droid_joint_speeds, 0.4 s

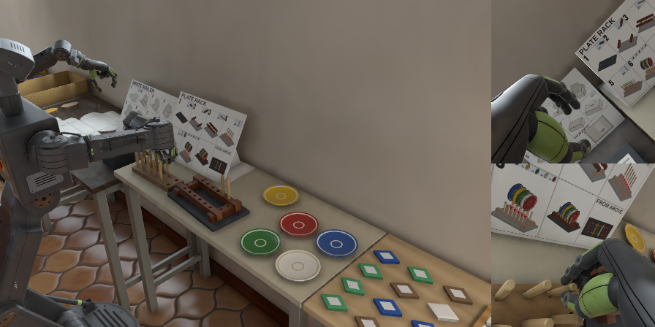R joints 86 17 -101 96 -130 91 -68, 517 -45 101, 0 1 -100, 88 -47 -1, 7, tips 15 34 125, 24 54 126, 7 57 125, -10 40 66, -21 39 59. L joints 95 73 -68 116 81 -72 30, 480 291 346, 17 -5 -98, -95 25 -18, 44, tips 15 -17 124, 24 -76 126, 6 -76 125, -10 -40 66, -22 -39 59. Torso joints 473. Base. Camera -357 -1463 998, 59 64 -49, 72 -69 -3

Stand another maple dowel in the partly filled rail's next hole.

[0.01, 0.00, 0.01, 0.01, 0.01, 0.01, -0.01, 1.00, 0.003, 0.019, -0.005, -0.002, 0.002, -0.003, -0.002, -0.009, -0.002, 0.000, 0.000, -0.007, 0.000, 0.001, -0.008, 0.00, 0.00, 0.00, 0.00, 0.00, 0.00, 0.00, 0.54, 0.000, 0.000, 0.000, 0.000, 0.000, 0.000, 0.000, 0.000, 0.000, 0.000, 0.000, 0.000, 0.000, 0.000, 0.000, 0.000, 0.000, 0.000, 0.000]
